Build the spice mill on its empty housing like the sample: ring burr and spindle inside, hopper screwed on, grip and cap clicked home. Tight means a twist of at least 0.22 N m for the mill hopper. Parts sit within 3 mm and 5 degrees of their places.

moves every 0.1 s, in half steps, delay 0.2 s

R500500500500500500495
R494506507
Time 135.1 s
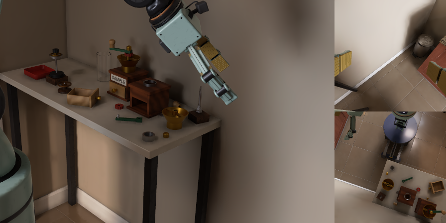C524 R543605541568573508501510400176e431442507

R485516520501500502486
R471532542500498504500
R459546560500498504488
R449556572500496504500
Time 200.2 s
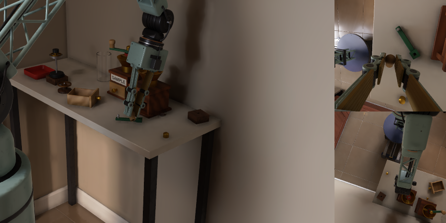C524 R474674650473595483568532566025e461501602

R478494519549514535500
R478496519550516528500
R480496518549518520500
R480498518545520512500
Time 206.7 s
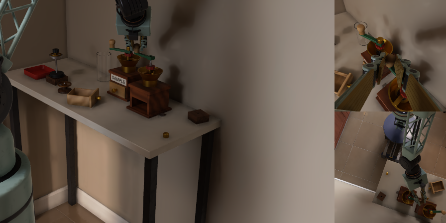C524 R474630701501566575600499499025e444474582

R500520500
R500522500
R500514500
hold
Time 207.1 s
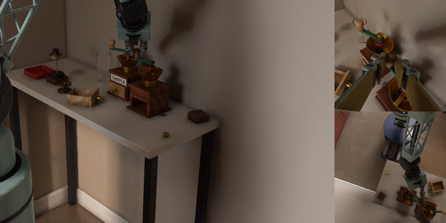C524 R474634702501566575600499499025e445476584

hold
hold
R500500500500500500518
hold
hold
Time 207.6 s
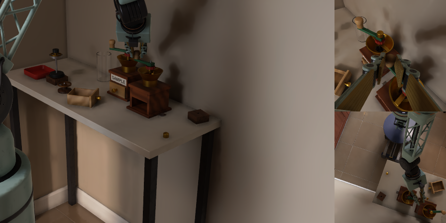C524 R474636702501566575600499499025e445477585

hold
hold
hold
R500498500
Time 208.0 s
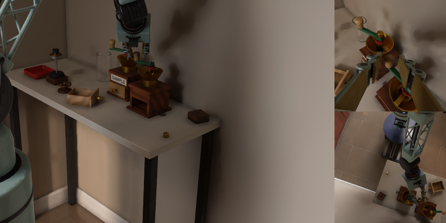C524 R474636701501566575600499499043e445477585

R499486494
R499472483
R500466456
R502474433
R513500417
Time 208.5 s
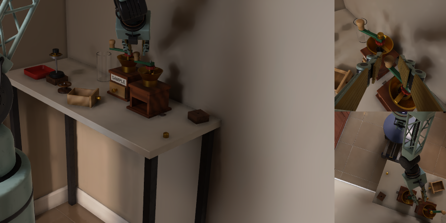C524 R474631697502566575600499499043e444473581

R525528414499500503500
R534550416497502503500
R539556416496504502500
R540556418496504502500
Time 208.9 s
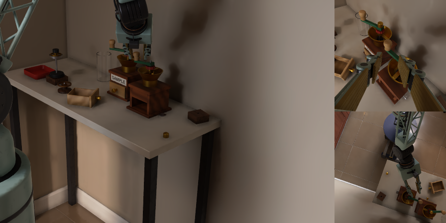C524 R477633682502566575600499498043e447471575

R540556420496504502500
R543556421496506502500
R541554422496506502500
R540556420496508500500
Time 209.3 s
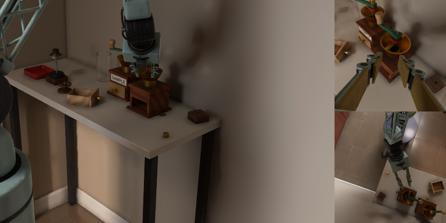C524 R485644665503567574600500495043e459475573

R540554420496508500500
R539554421496508500500
R540554420496508502500
R540556420496510500500
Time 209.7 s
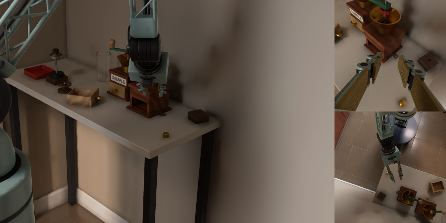C524 R493656648507568573600500490043e472481572

R539556423496510500500
R534556436497508499500
R530554451497508499500
R518548476
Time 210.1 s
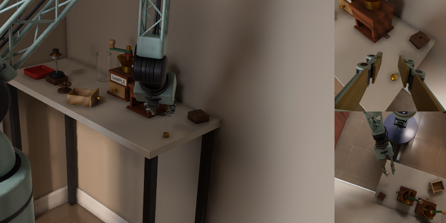C524 R502667631511569572599501484043e487490568

R508534498
R503518507
R501506502
hold
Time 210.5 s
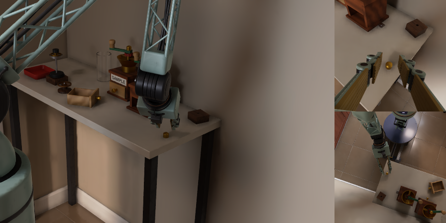C524 R505676627513569571598500482043e497499569

hold
R500516509
R500532515
R502540519
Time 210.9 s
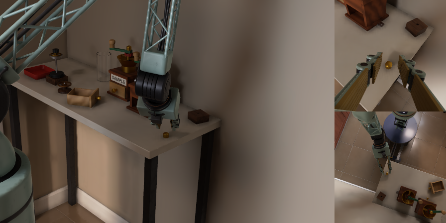C524 R505676627513569571598500481043e497500569

R502532514
R502518508
hold
hold
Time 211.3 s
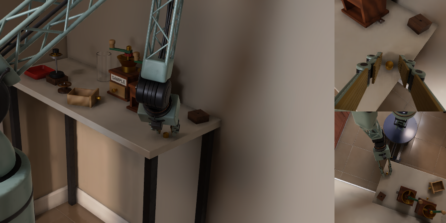C524 R506684631513569571598500481043e499506574

R499500498500500500466
hold
hold
hold
hold
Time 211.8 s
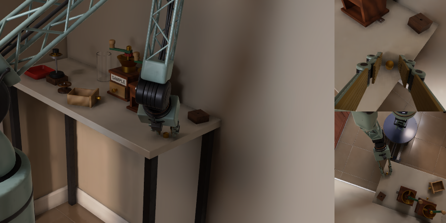C524 R505684630513569571598500481038e499507575

hold
hold
hold
R501482502
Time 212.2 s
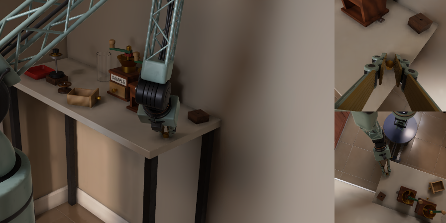C524 R505684630513569571598500481019e499507575

R498462505
R488444523500498500500
R481432546501496502500
R476428564499494503500
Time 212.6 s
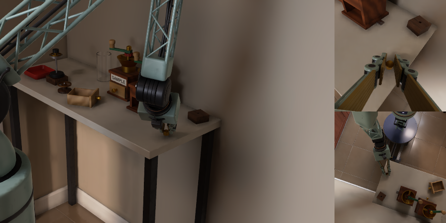C524 R505680631513569571598500481019e497504574

R474424569502492504500
R473424572502492504500
R472424570503492501500
R471424571
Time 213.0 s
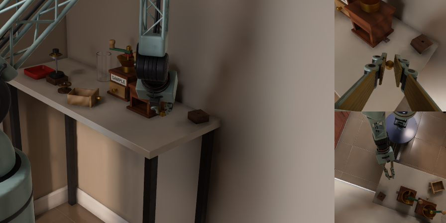C524 R501666643510570571599502485019e483490573

R473424572502496499500
R473424572502494499500
R473424572
R471426571504496498500
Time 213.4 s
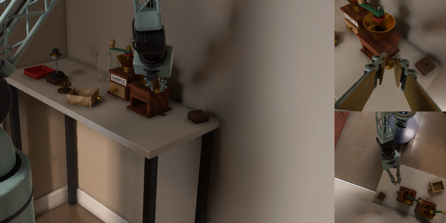C524 R495650658507570571599502489019e467478571

R473426572
R478434576504498498500
R484448580501498497500
R493474571
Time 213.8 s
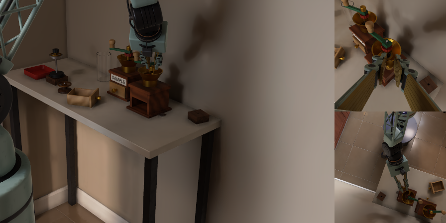C524 R489632675505569572600501492019e451469569

R499494555502502499500
R502508532
R501514513
R503512501
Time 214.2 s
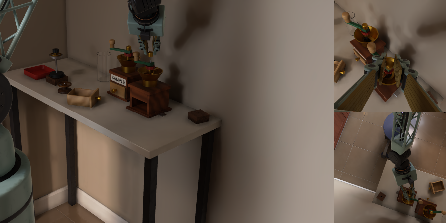C524 R488627688506570571600500492019e448469573

R502510499
hold
hold
hold
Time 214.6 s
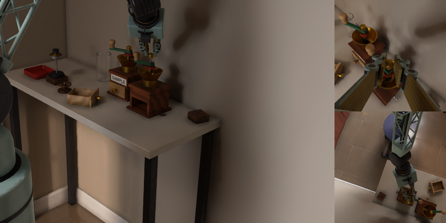C524 R488630689506569572600500491019e449472575

R500510500
R501518502
R501522502
R500520500500500500510
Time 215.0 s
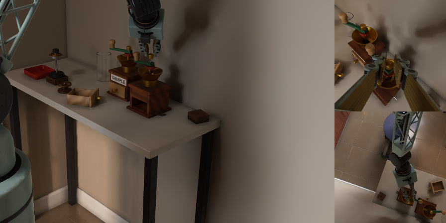C524 R488631689506569572600500491019e450473576

R500514500
R500506500
hold
R499496498
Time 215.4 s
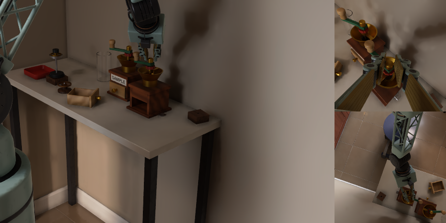C524 R488635690506569572600500492030e451474578

R500490500
R501482502
R501478502
R500480500
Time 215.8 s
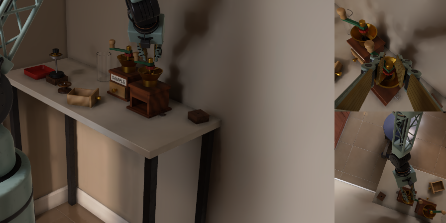C524 R488633690506569572600500492030e450473577

R500488500
hold
hold
R501500502500500500470
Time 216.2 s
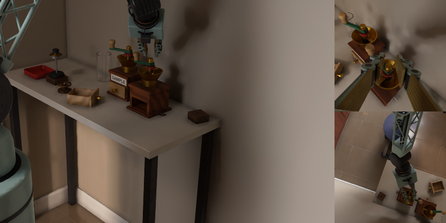C524 R488630690506569572600500492030e449472575

hold
hold
hold
hold
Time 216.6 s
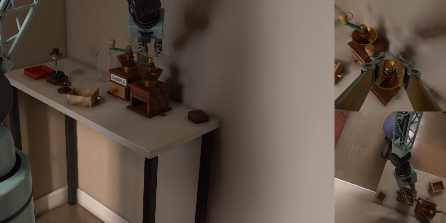C524 R488630690506569572600500492026e449472575

hold
hold
R500508500
R498514501
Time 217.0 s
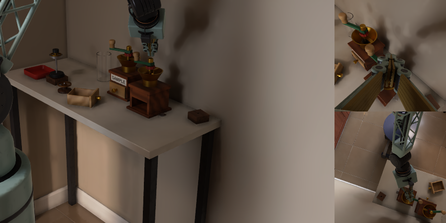C524 R488630690506569572600500492000e449472575

R499518503
R499516503
R500520504
R501524506
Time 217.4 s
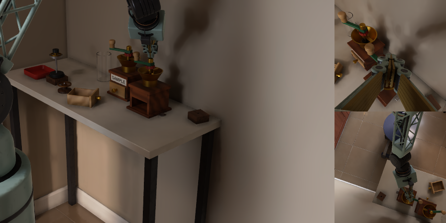C524 R488631690506569572600500492000e450473577

hold
hold
R499514503
R501506502
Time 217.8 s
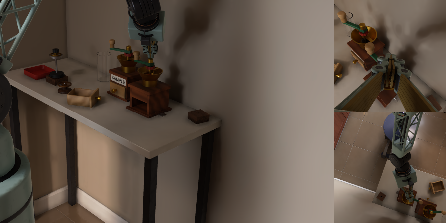C524 R488632690506569572600500492000e450473577

R500496500
R499490498
R499490498
hold
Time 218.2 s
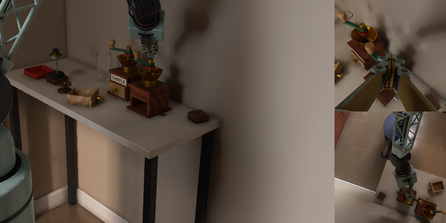C524 R488632690506569572600500492000e450473576

hold
hold
R497488488499498498500
R492478477499492494517
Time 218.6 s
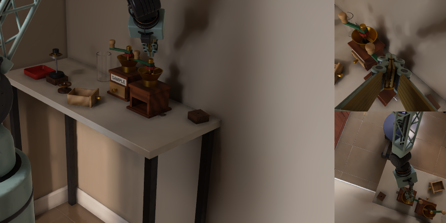C524 R488630690506569572600500492000e449472576

R480480476497476484500
R468494484496458473540
R456504489496440462500
R447502485497428455540
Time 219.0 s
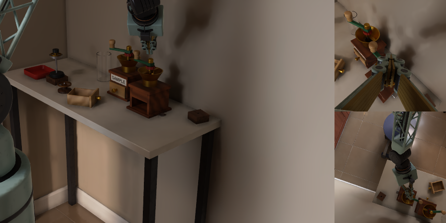C524 R485627686504570571600491503005e448469571

R442500483497422451538
R442500483499418450540
R442500483500416452533
R442502483503416453540
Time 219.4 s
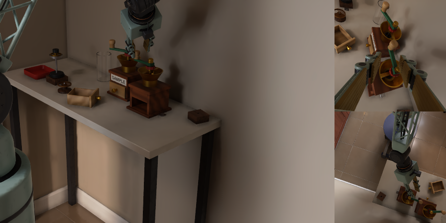C524 R474627683492572569577461551062e446467570

R443506486503416454528
R446508487503416454520
R454518495506416455500
R459526506507414457500
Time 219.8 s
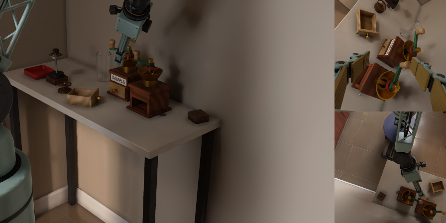C524 R462627680479577561517442579116e444466570

R465538516508414459500
R472542521508414459500
R473544523509416461500
R475544522508416464500
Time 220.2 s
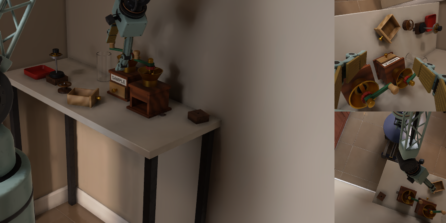C524 R454633681470582548449443565118e444472578

R475544522508414465500
R475544522510414465500
R475546522510414465500
R475544522508414465500
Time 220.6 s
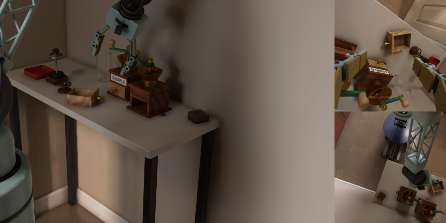C524 R449643686467589533409461514118e443480590

R476544524507412468500
R475544522506412469500
R475542522504412470500
R475542522504414470500
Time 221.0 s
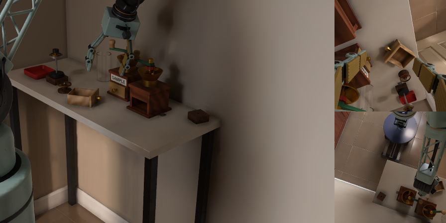C524 R444651691471594520411481459118e439486598

R479540521501418473500
R480538518500428476500
R485542516501444482500
R486548508500462487500
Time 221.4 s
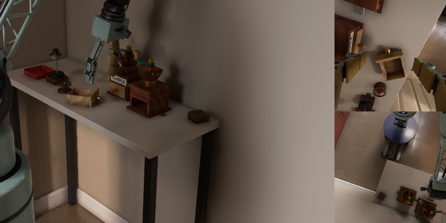C524 R439661696484599505458498409118e429496611

R493546503501482493500
R495540502501494497500
R500520500
hold
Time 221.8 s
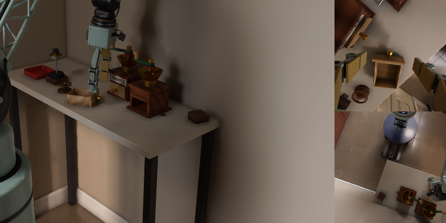C524 R437670698491600501482500402118e426502617

hold
R500500500
hold
hold
